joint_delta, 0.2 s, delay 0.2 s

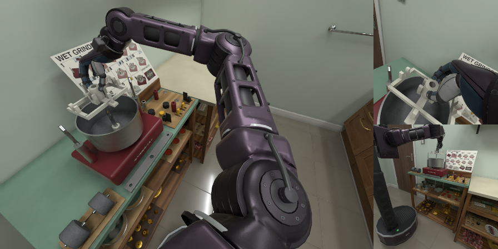R joints 108 55 -93 90 107 -55 18, 564 -164 1144, -4 34 -94, 92 38 10, 23, tips 13 20 104, 19 57 105, 6 55 106, -9 36 47, -18 35 43. Torso joints 672. Base. Head -49 48. Camera 103 -62 1391, 44 -50 -74, -75 -66 0

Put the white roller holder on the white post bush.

R444518486533464561502485t501515496i500491497m500495498r500500500l501499501
